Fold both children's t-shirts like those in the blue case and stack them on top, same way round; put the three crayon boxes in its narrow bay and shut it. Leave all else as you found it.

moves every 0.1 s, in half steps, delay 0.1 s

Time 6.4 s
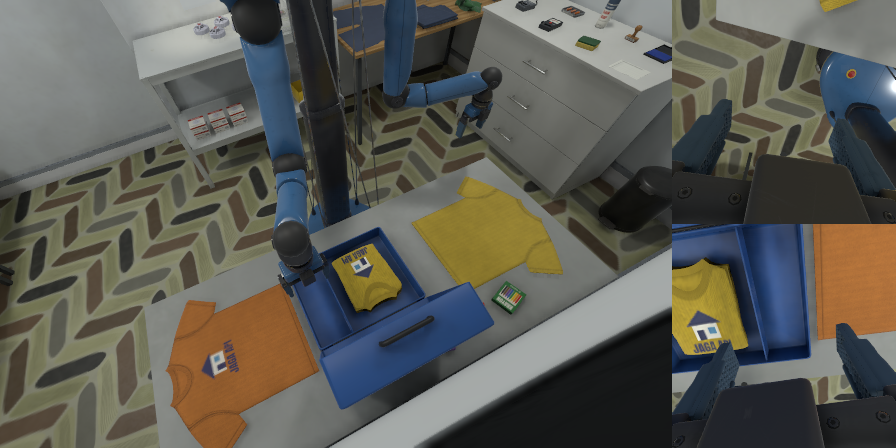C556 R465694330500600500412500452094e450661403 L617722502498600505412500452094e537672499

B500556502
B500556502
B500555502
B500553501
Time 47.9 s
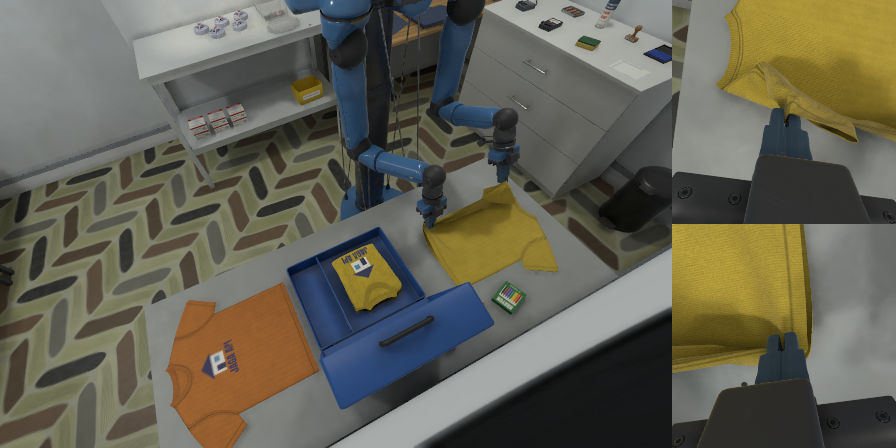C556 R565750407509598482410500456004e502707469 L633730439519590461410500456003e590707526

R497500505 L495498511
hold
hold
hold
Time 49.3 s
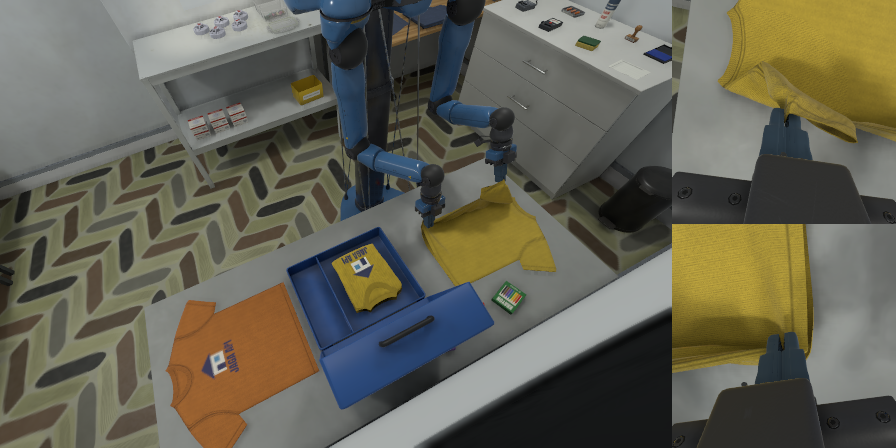C556 R565751407509598482410500456004e501707470 L632731440518591462410500456003e588707530

R501512491506500502500 L507532478514500507500
R501512491506502502500 L506532480515500506500
R500512493505502503500 L506530480515500506500
R501510496505500503500 L506530480514500507500
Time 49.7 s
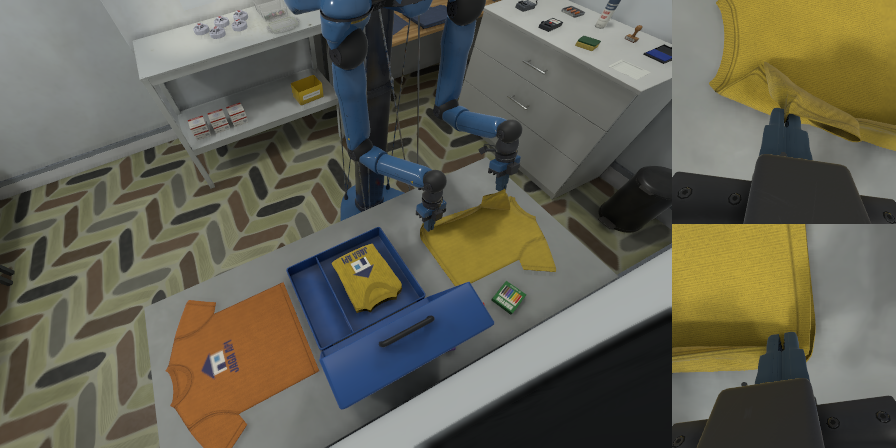C556 R565754405506599487410500457004e503706467 L634740434513596474410500456003e594707519

R502510494506500502500 L508530481514500507500
R501510491506500502500 L509530480514502507500
R501508491505500503500 L509528477514502507500
R502508489505500503500 L510526475514500505500
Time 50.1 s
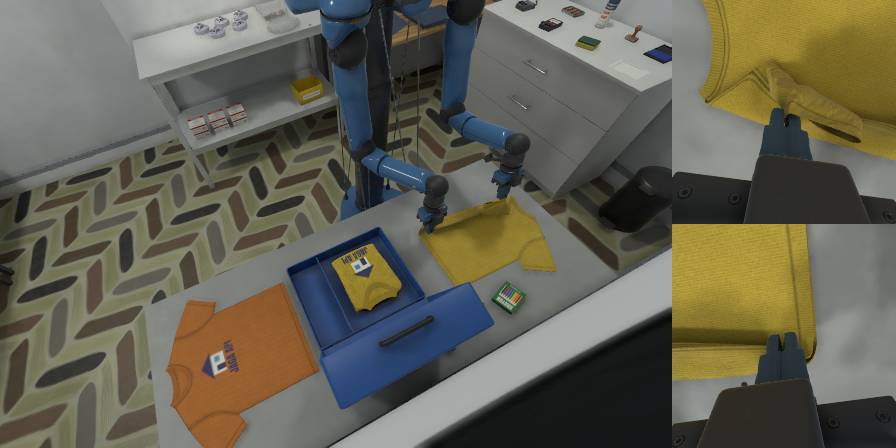C556 R565756404505599491410500456004e505706465 L636746430508598483410500457003e597705512

R502506489505502503500 L511524473514500505500
R504506491506502502500 L512524475514500507500
R505506489506500502500 L512524475514500507500
R503506488505500503500 L512524475514500507500
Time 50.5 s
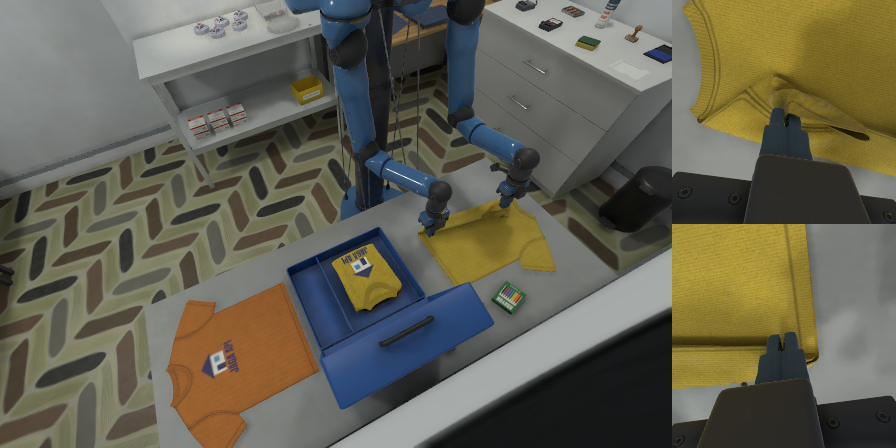C556 R566758402502600495410500457004e508705462 L638751425503600495410500457003e602702501

R503506488505500503500 L511524473513500506500
R502506489506500502500 L512522475513500506500
R503504492 L510518478511500505500
R502504494502500501500 L507512486508500503500
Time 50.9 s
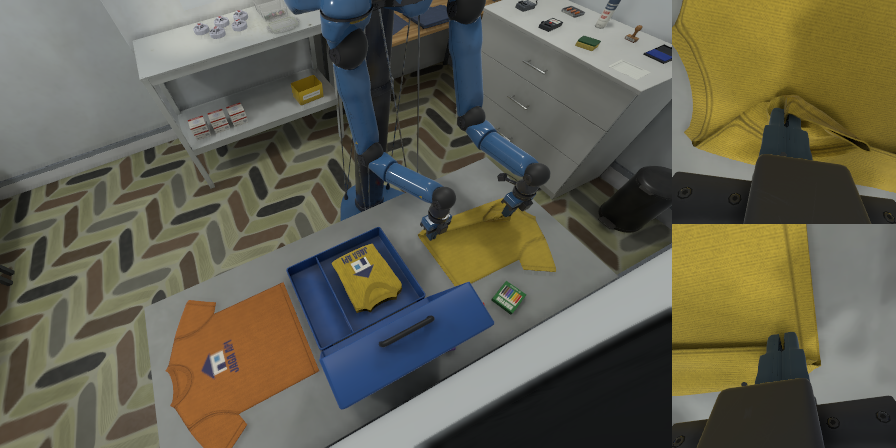C556 R567759399501600499410500457004e511704458 L641757419497600505410500457003e608697490

L502506494
hold
hold
hold
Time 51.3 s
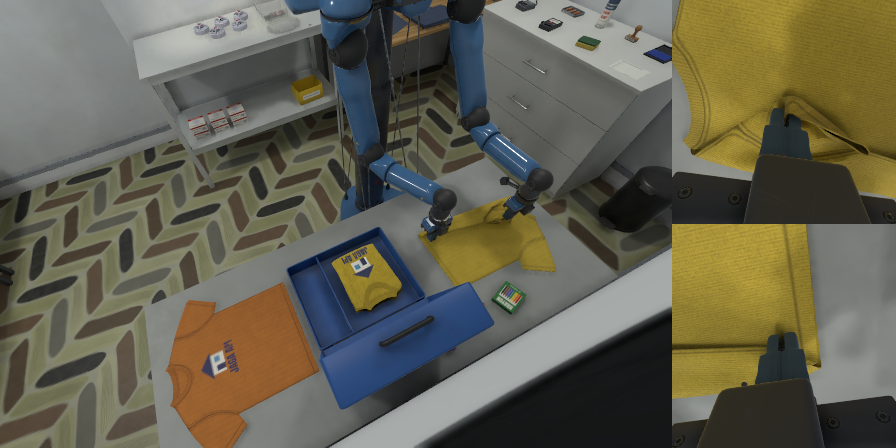C556 R567760398500600500410500457004e512704457 L642758418497600508410500457003e610694485

hold
hold
R499500497 L503498495
R499500494 L505498489
R500498490 L508500484
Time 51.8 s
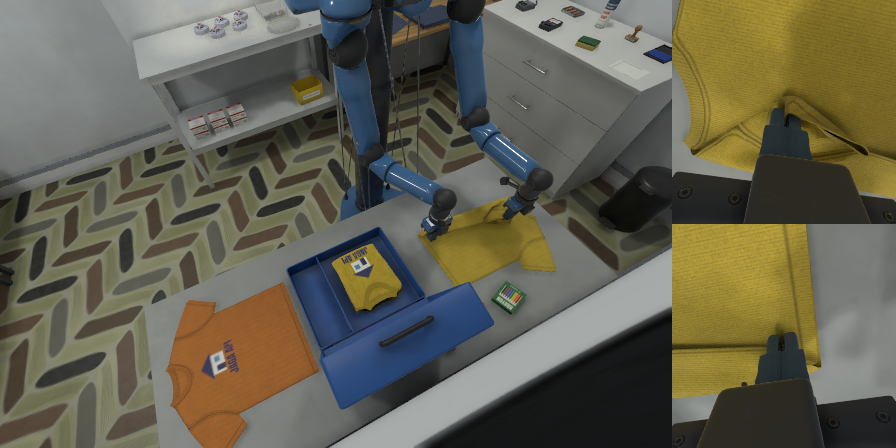C556 R567760398500600500410500457004e512704457 L642758417497600507410500457003e610694484

R499498487 L508500481
R498500489 L508498481
R497502491500500500513 L507498483500500500513
L505498489
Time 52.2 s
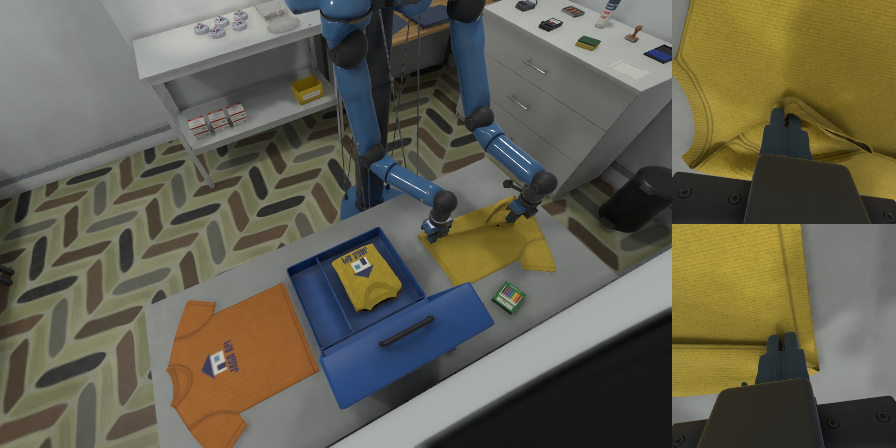C556 R567760396500600500410500457004e513703455 L644758413497600508410500457003e612691481

R499498497500500500521 L503500495500500500521
R499498497 L502500497
R501498496500500500520 L503498495500500500507
R504498493 L503500492
